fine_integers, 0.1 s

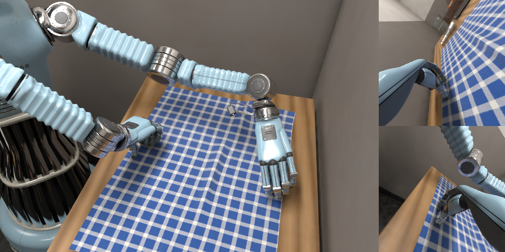R 432 249 23, 1 1 -100, -57 82 0, 39, tips 16 61 128, 25 117 127, 6 117 127, -11 119 122, -27 121 106. L 722 490 26, 19 22 -96, -82 57 -3, 39, tips 16 -61 127, 25 -117 127, 6 -117 127, -11 -119 122, -28 -121 106. Camera 1103 -14 752, -62 40 -67, 53 85 2
43156,24922,2302,-9278,29829,116,3947,1612,6117,12762,2482,11701,12736,639,11727,12728,-1123,11852,12243,-2736,12080,10614,72199,48954,2552,-13395,25326,1547,3930,1622,-6125,12711,2478,-11663,12737,627,-11747,12727,-1120,-11851,12243,-2773,-12096,10634

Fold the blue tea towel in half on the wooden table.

43196,24953,1160,-9239,29844,100,3980,1619,6172,12780,2480,11721,12739,638,11767,12732,-1127,11854,12238,-2729,12064,10615,72163,48923,1388,-13357,25345,1545,3963,1622,-6084,12683,2476,-11683,12739,626,-11766,12732,-1125,-11854,12238,-2766,-12080,10635
